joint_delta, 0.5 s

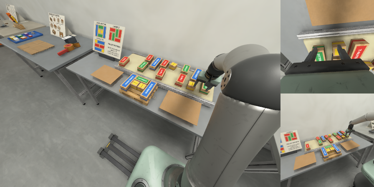R joints -28 22 -29 98 13 51 -5, 585 50 80, 21 0 -98, 1 100 0, 68. Torso joints 355. Base. Camera -1 189 549, 55 32 -78, 50 -86 0

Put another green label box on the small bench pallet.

R493637512293541509544500
